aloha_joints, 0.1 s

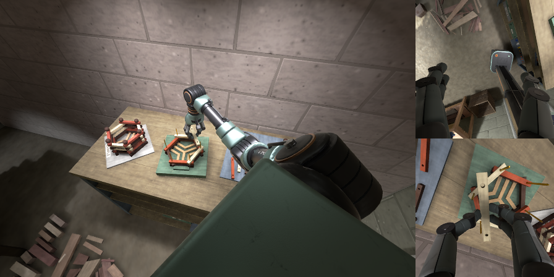R joints 27 25 79 28 -107 -68, 540 -392 1059, 1 8 -100, 43 90 7, 9, tips 0 -13 145, 12 13 147, -12 13 146. L joints 6 146 117 -35 74 -75, 380 352 1441, 0 0 -100, 0 -100 0, 126, tips 0 75 145, 12 -74 147, -12 -74 147. Torso joints 925. Base. Head -45 50. Camera 108 -54 1682, 45 -45 -77, -71 -71 0
[0.099, 2.550, 2.037, -0.618, 1.283, -1.306, 1.00, 0.000, 0.075, 0.145, 0.012, -0.074, 0.147, -0.012, -0.074, 0.147, 0.469, 0.434, 1.380, 0.485, -1.863, -1.181, 0.07, 0.000, -0.013, 0.145, 0.012, 0.013, 0.147, -0.012, 0.013, 0.146, 0.925, 0.000, 0.000, 0.000, -0.784, 0.874]

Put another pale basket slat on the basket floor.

[0.101, 2.547, 2.039, -0.619, 1.285, -1.304, 1.00, 0.000, 0.075, 0.145, 0.012, -0.074, 0.147, -0.012, -0.074, 0.147, 0.566, 0.265, 1.291, 0.284, -1.860, -1.243, 0.00, 0.000, 0.011, 0.132, 0.012, -0.009, 0.137, -0.012, -0.007, 0.137, 0.925, 0.000, 0.000, 0.000, -0.782, 0.873]
